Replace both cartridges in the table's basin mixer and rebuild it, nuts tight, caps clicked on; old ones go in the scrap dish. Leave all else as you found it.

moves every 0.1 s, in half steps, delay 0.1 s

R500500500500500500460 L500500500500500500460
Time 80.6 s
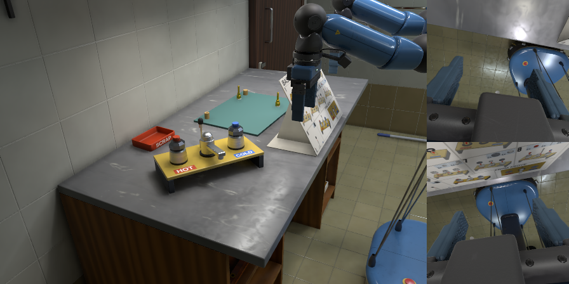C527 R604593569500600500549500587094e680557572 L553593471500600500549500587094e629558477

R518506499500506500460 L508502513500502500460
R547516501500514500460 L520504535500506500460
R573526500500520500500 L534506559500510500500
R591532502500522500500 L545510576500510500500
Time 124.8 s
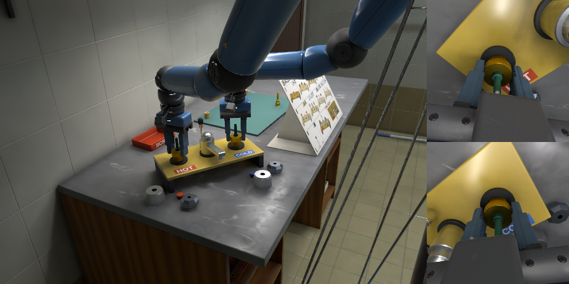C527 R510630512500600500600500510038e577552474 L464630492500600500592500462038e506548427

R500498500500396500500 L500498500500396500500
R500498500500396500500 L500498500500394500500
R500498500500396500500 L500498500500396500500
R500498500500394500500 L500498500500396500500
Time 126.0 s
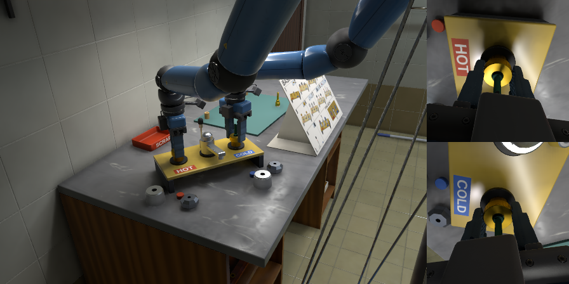C527 R510630512500600500422500563038e577552474 L464629492500600500461500592038e506548427

R499498498500394500500 L500498500500396500500
R499498498500396500500 L500498500500396500500
R499498498500396500500 L500498500500396500500
R500498500500396500500 L500498500500396500500
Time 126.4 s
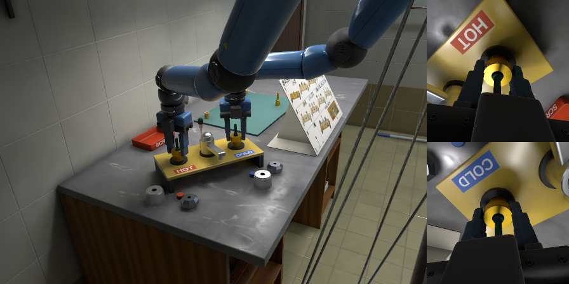C527 R510630512500600500402500479038e577552474 L464629492500600500404500528038e506548427

R500498500500394500500 L500498500500394500500
R500498500500402500500 L500498500500402500500
R500498500500440500500 L500498500500440500500
R502498499500478500500 L500500500500478500500
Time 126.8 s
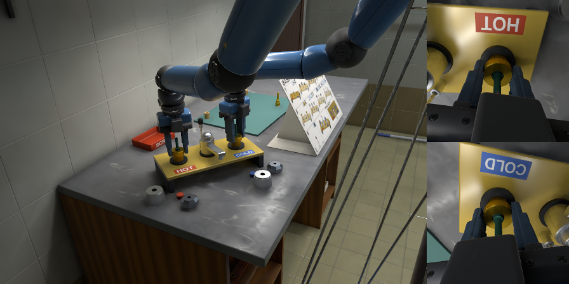C527 R510630512500600500433500426038e577552474 L464629492500600500406500466038e506548427

hold
hold
R500498500500502500510 L499500498500502500510
R500498500500502500509 L499500498500502500509
L500500500500500500500
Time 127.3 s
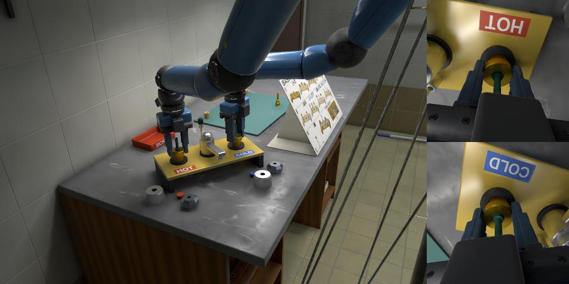C527 R510630512500600500436500423038e577552474 L464629492500600500407500462038e506548427

hold
hold
R502500499
R502500499500506500500 L501498497500508500500
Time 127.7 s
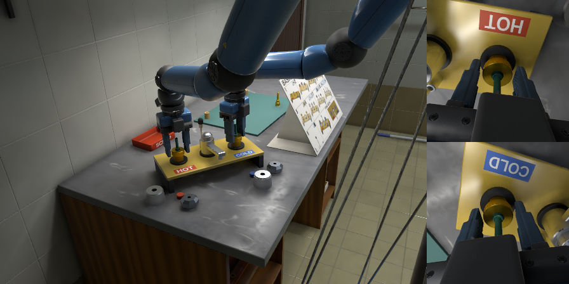C527 R509629512500600500436500423047e577552474 L464629492500600500407500462048e506548427

R502500499500542500500 L501498497500544500500
R499500498500582500500 L500500500500582500500
R499500498500602500500 L500500500500600500500
R500500500500604500500 L500498500500604500500
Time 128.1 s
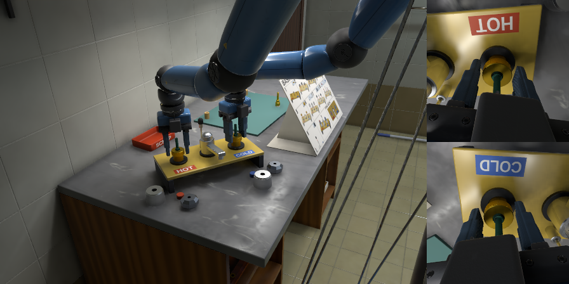C527 R510629512500600500415500447047e577552474 L464629492500600500400500493047e506548427

R500500500500604500500 L500500500500604500500
R500498500500604500500 L500500500500604500500
R500498500500604500500 L500498500500604500500
R502500499500604500500 L500498500500604500500
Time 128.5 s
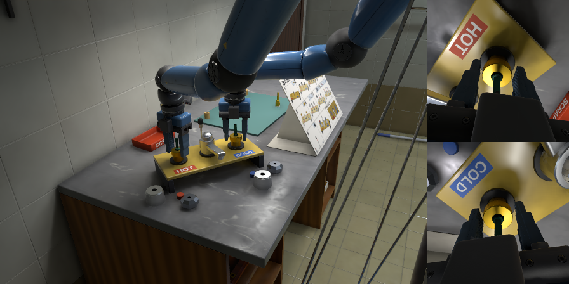C527 R509629512500600500403500523047e577552474 L464629492500600500425500566047e506548427

R502500499500604500500 L502500499500606500500
R500498500500604500500 L502500499500604500500
R500498500500604500500 L500500500500604500500
R500500500500604500500 L500500500500604500500
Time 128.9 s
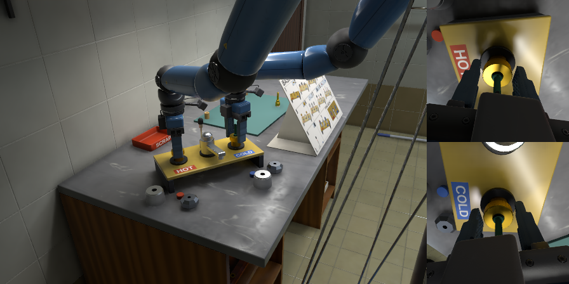C527 R510629512500600500448500585047e577552474 L464629492500600500494500600047e506548427

R500500500500604500500 L500498500500604500500
R500500500500604500500 L500498500500604500500
R500498500500604500500 L500500500500604500500
R500498500500604500500 L502500499500604500500
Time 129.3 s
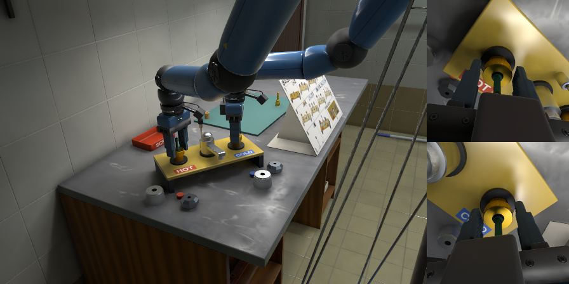C527 R510630512500600500523500597047e577552474 L464629492500600500567500574047e506548427

R500498500500604500500 L502498499500604500500
R502500499500606500500 L500498500500604500500
R502500499500604500500 L500500500500604500500
R500500500500604500500 L500500500500604500500
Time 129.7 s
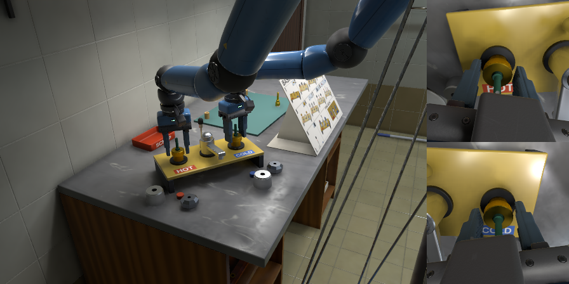C527 R510629512500600500590500543047e577552474 L464629492500600500600500495047e506548427

R500500500500604500500 L500500500501604502500
R500500500500604500500 L500498500501606502500
R500500500500604500500 L502500499500604500500
R500498500501604502500 L502500499500604500500
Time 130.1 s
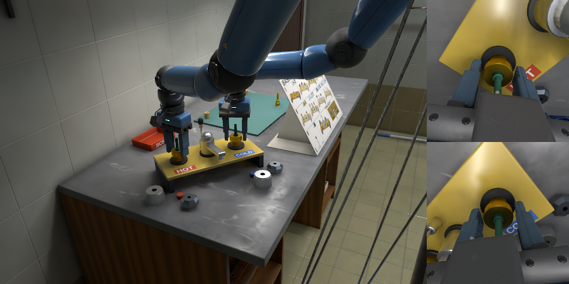C527 R510630512501600500597499476047e577552474 L464629492500600501574500432047e506548427

R502498499501604502500 L499500498500604500500
R502500499500606500500 L499498498500604500500
R499500498500606500500 L500498500500604500500
R499498498500604500500 L500500500501604502500
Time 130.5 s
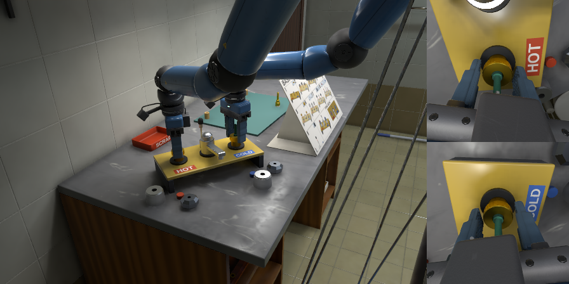C527 R510629512500600500551500414047e577552474 L464629492501600500504500400047e506548427

R500498500500604500500 L500500500501604502500
R500500500500596500500 L500500500500598500500
R500500500500560500500 L500498500500562500500
R500500500500522500500
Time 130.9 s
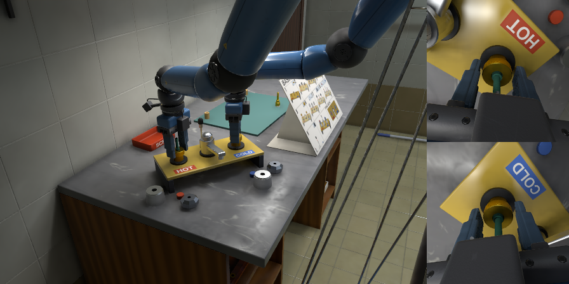C527 R510629512500600500477500403047e577552474 L464629492500600500434500425047e506548427

hold
hold
R500498500500498500460 L502500499500500500460
R500498500500500500460 L502500499500500500460
R500500500500500500460 L500500500500500500460
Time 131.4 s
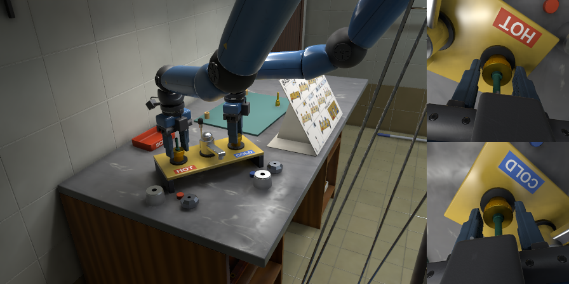C527 R510629512500600500468500405047e577552474 L464629492500600500427500432047e506548427

R502500499
R502500499500500500461 L500500500500500500490
L500500500500500500490
R502500499500492500500 L500500500500492500490
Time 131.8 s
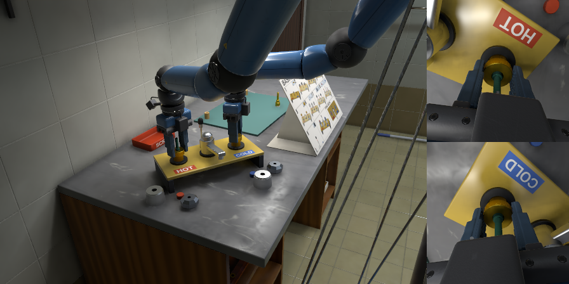C527 R510629512500600500467500405039e577552474 L464629492500600500427500432038e506548427

R502500499500456500500 L500498500500456500500
R502500499500418500500 L500498500500418500500
R502498499500400500500 L500498500500400500500
R502498499500396500500 L500498500500396500500
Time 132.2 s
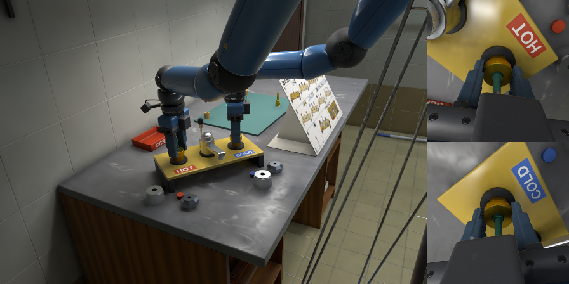C527 R510629512500600500519500402039e577552474 L464629492500600500470500405038e506548427

R500498500500394500500 L500498500500396500500
R500498500500396500500 L500498500500396500500
R500498500500396500500 L500498500500394500500
R500498500500396500500 L500498500500394500500
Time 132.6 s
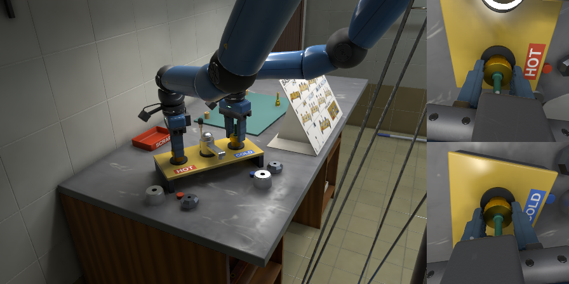C527 R510629512500600500577500436039e577552474 L464629492500600500538500407038e506548427

R500498500500396500500 L500498500500396500500
R500498500500396500500 L500498500500396500500
R500498500500396500500 L500496500500396500500
R500498500500394500500 L500496500500396500500
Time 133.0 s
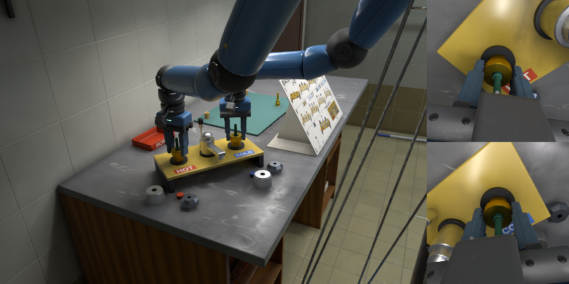C527 R510629512500600500598500519039e578552473 L464629492500600500596500471038e506548427

R500496500500396500500 L500496500500396500500
R500496500500396500500 L500496500502396499500
R500496500500396500500 L500496500502396499500
R500496500500396500500 L500496500500396500500
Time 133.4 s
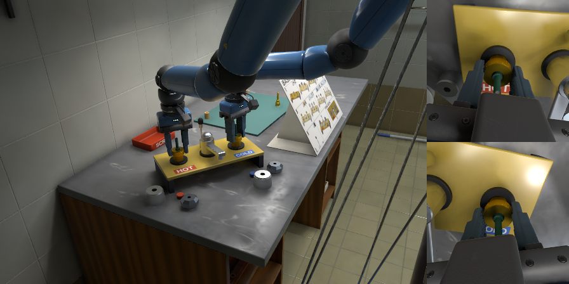C527 R510629512500600500563500578039e578552473 L464629492500600500592500538038e506548427

R500496500500396500500 L500496500500396500500
R500496500500396500500 L500496500502396499500
R500496500500394500500 L500496500500394500500
R500496500500396500500 L500494500500394500500
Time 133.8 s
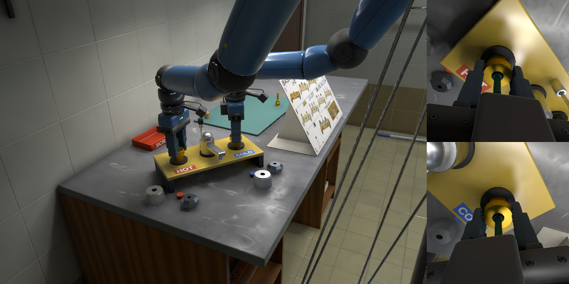C527 R510629512500600500489500599039e578552473 L464629492500600500538500593038e506548427

R499496498500396500500 L500494500500396500500
R499494498500396500500 L500494500500396500500
R499494498500396500500 L500494500501396502500
R499494498500394500500 L500494500501396502500
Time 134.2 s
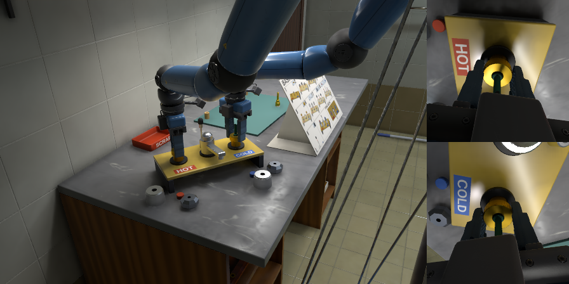C527 R510629512500600500422500563039e578552474 L464629492500600500461500592038e506548427

R499494498500394500500 L500494500500396500500
R499494498500396500500 L500494500500396500500
R499494498500396500500 L500494500501396502500
R499494498500396500500 L500494500500394500500
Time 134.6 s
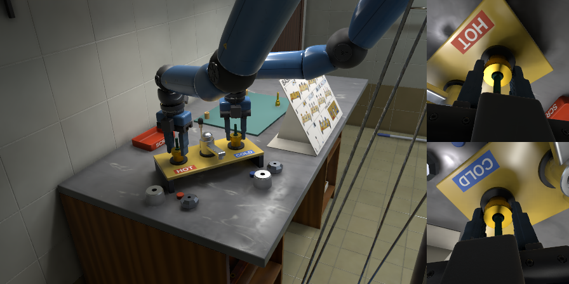C527 R510629512500600500402500479039e577552474 L464629492500600500404500528038e506548427

R501494497500396500500 L500494500500394500500
R502494499500402500500 L500494500500404500500
R502494499500438500500 L500494500500440500500
hold
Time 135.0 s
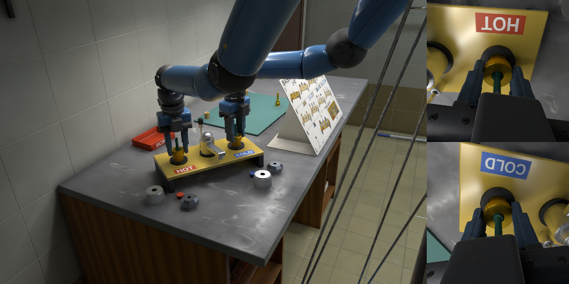C527 R510629512500600500434500425039e577552474 L464629492500600500406500466038e506548427

L500494500500496500500
hold
hold
R502494499500500500510 L500494500500502500510
R502494499500500500508 L500494500500502500508
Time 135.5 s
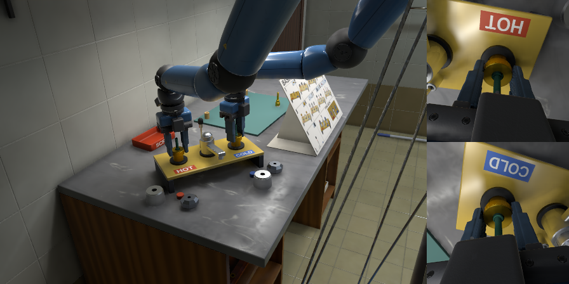C527 R510629512500600500436500423039e577552474 L464629492500600500408500462038e506548427

hold
hold
R502500499500508500500 L502500496500508500500
R500502500500546500500 L501502497500546500500
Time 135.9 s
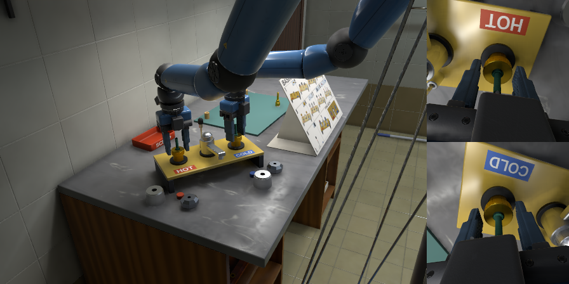C527 R510628512500600500436500423047e577552474 L464628492500600500407500463046e506548427

R499502498500586500500 L499502498500588500500
R501500497500604500500 L500500500500606500500
R502500499500608500500 L502500499500608500500
R500500500500610500500 L502500499500608500500
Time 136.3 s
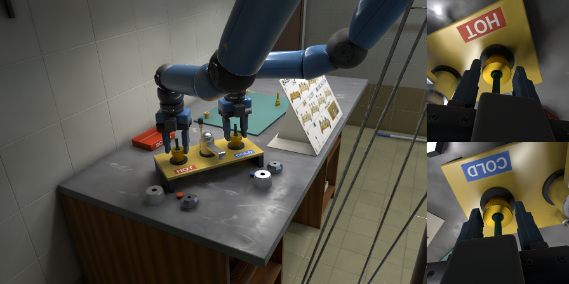C527 R510629512500600500401500487047e578552474 L464628492500600500406500535046e506548427

R500498500500608500500 L502500499500608500500
R500498500500608500500 L500500500500610500500
R500500500500608500500 L500500500500608500500
R500500500500610500500 L500500500500608500500
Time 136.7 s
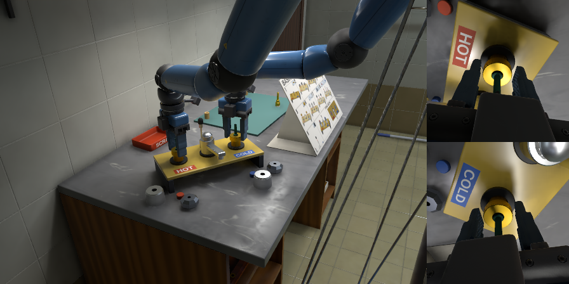C527 R510629512500600500417500555047e578552474 L464629492500600500453500588046e506548427

R500500500500610500500 L500498500500608500500
R502500499500608500500 L500498500500610500500
R502500499500608500500 L500500500500610500500
R500500500500608500500 L502500499500608500500
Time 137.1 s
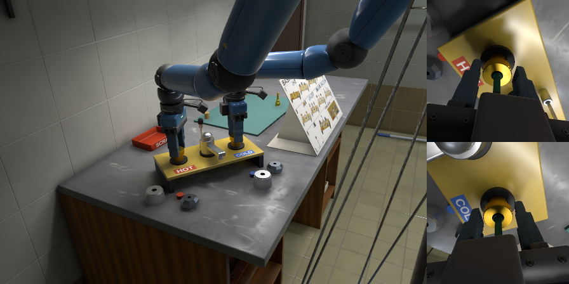C527 R510629512500600500494500600047e578552473 L464629492500600500542500591046e506548427

R500500500500608500500 L502500499500608500500
R500498500500610500500 L500500500500610500500
R500500500500610500500 L500500500500610500500
R500500500500608500500 L500498500500608500500
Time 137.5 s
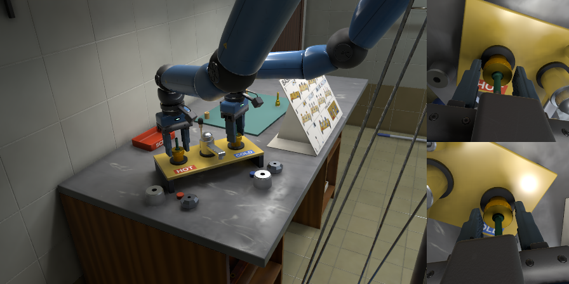C527 R510629512500600500562500579047e577552474 L464629492500600500592500540046e506548427

R502500499500608500500 L500500500500608500500
R502500499500610500500 L500500500500608500500
R500500500500610500500 L500500500500608500500
R500500500501608502500 L500498500500610500500
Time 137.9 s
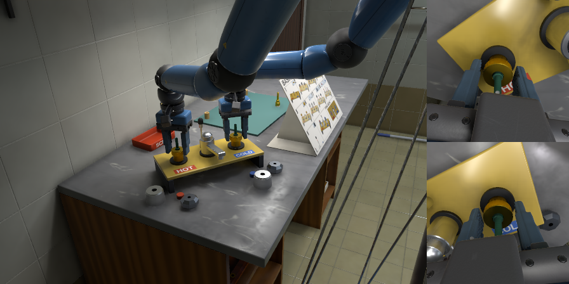C527 R510629512501600500600499508047e577552474 L464629492500600500592500460046e506548427

R500500500501608502500 L500500500500610500500
R502500499500608500500 L502500499500608500500
R500498500500602500500 L502500499500600500500
R500500500500564500500 L499500498500564500500
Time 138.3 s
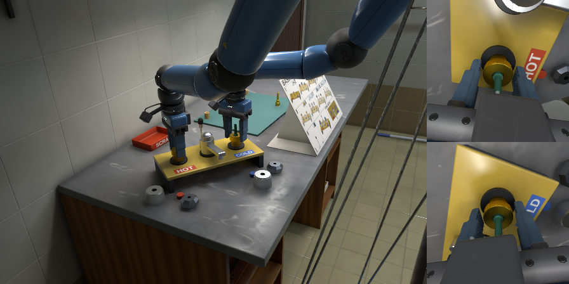C527 R510629512500600500574500433047e577552474 L464629492500600500534500406046e506548427

R499500498500522500500
L500498500
R500498500
hold
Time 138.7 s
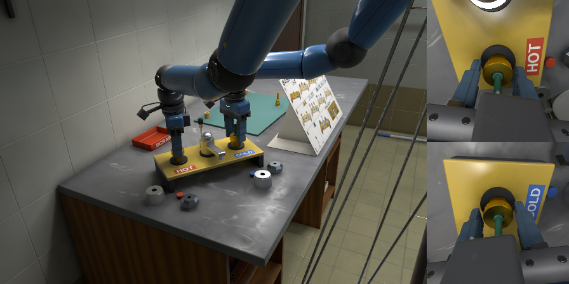C527 R510629512500600500560500420047e577552474 L464629492500600500516500401046e506548427

hold
hold
R502498499
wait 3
R500500500500500500460 L500500500502500499460
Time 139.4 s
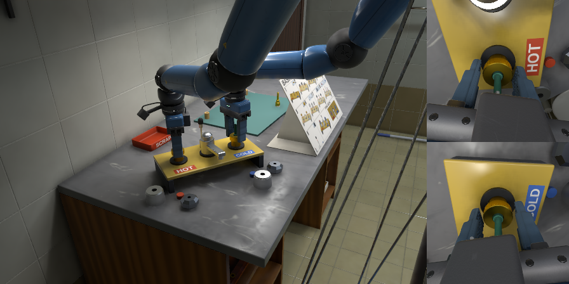C527 R510629512500600500561500421047e577552474 L464629492500600500516500401046e506548427

R500500500500500500460 L500500500502500499460
R500500500500500500460 L500500500500500500460
L500498500500500500460
R500498500500500500460 L500498500
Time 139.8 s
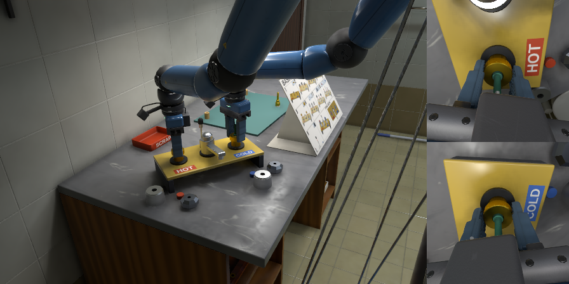C527 R510629512500600500561500421038e577552474 L464629492500600500516500401038e506548427

hold
R502498499500476500500 L500498500500476500500
R502498499500432500500 L500498500500432500500
R502498499500402500500 L500498500500402500500
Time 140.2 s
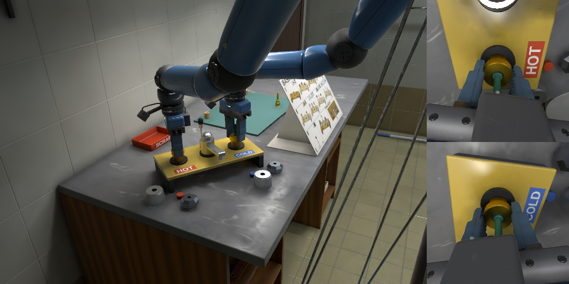C527 R510629512500600500571500430038e577552474 L464629492501600500530500405037e506548427

R502498499500392500500 L500498500500392500500
R502498499500392500500 L500498500500392500500
R502498499500392500500 L500498500500392500500
R502498499500390500500 L500496500500390500500
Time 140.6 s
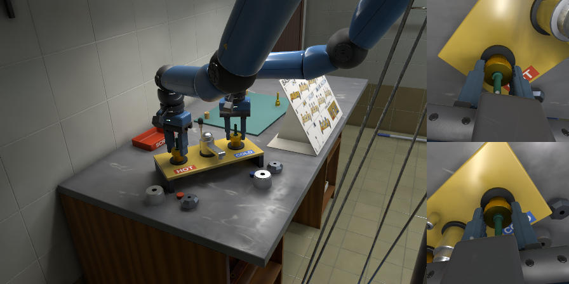C527 R510629512500600500600500503038e578552473 L464629492500600501589500455037e506548427

R502496499500390500500 L500496500500390500500
R502496499500390500500 L500496500500390500500
R502496499499392498500 L500496500500390500500
R502496499499392498500 L498496501500392500500
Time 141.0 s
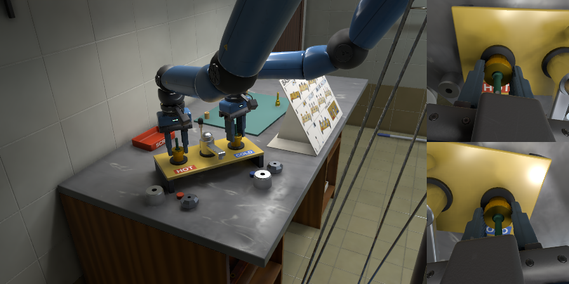C527 R510629512500600500565500576038e578552473 L464629492500600501593500536037e506548426

R502496499500392500500 L498496501500392500500
R502496499500390500500 L498496501500390500500
R502496499499390498500 L498496501500390500500
R502496499499392498500 L498494501500392500500
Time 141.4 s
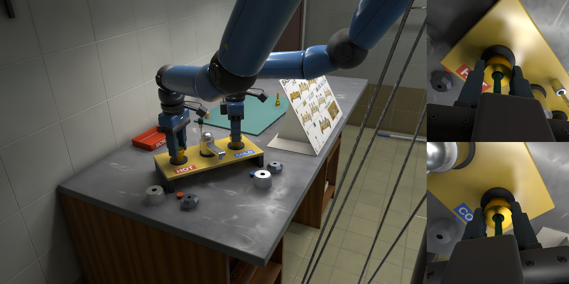C527 R510629512500600500479500598038e578552474 L465629492500600500527500596037e506548427

R502494499500392500500 L498494501500392500500
R502494499502392499500 L498494501500392500500
R502494499502390499500 L497494499500390500500
R502494499500390500500 L499494498500390500500
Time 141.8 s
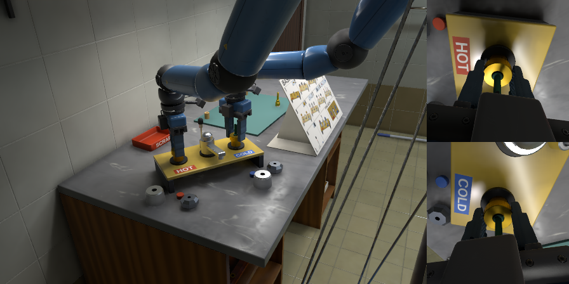C527 R510629512500600500420500560038e578552473 L465629492500600500458500591037e506548427

R502494499502392499500 L499494498500392500500
R502494499502392499500 L499494498500392500500
R502494499500392500500 L499494498500390500500
R502494499500390500500 L499492498500390500500
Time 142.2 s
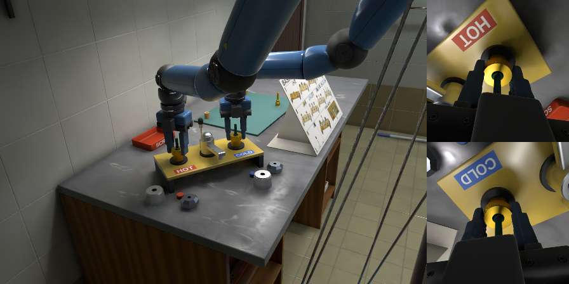C527 R510629512500600500402500482038e578552473 L464629492500600500405500530037e506548427

R500496500500390500500 L500496500500392500500
R500498500500416500500 L500500500500416500500
R500500500500460500500 L500500500500460500500
hold
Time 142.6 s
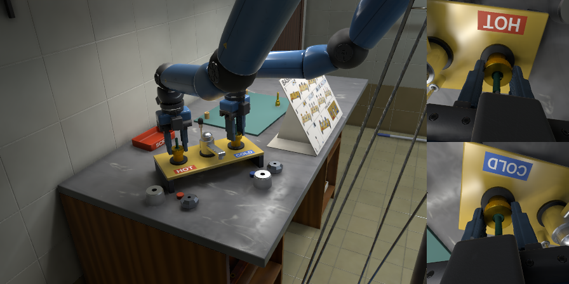C527 R510628512500600500435500424038e578552473 L464628492500600500407500463037e506548427

hold
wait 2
R500490500 L502492499
R500484500500506500500 L502486499500506500500
R500488500500540500500 L500488500500536500500
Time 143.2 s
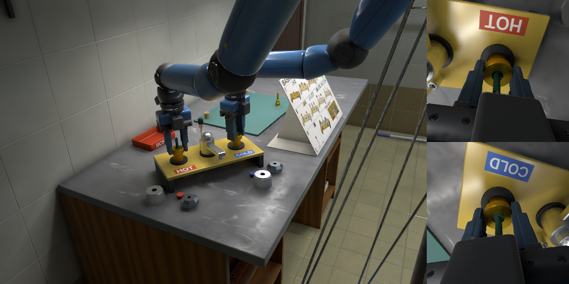C527 R510627512500600500436500423038e578552473 L464627492500600500407500463037e506548427

R502494499500576500500 L500494500500568500500
R502498499500592500500 L500496500500582500500
R500500500500594500500 L500498500500586500500
R500500500500594500500 L500500500500586500500
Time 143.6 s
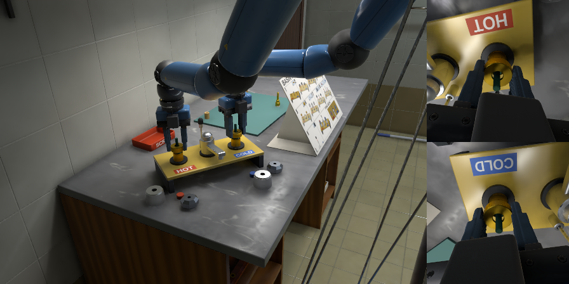C527 R510626512500600500405500469038e578552473 L464626492500600500401500513037e506548427

R500498500500594500500 L500500500500586500500
R502498499500596500500 L502498499500586500500
R502498499500596500500 L502494499500584500500
R502500499500594500500 L502476499500566500500
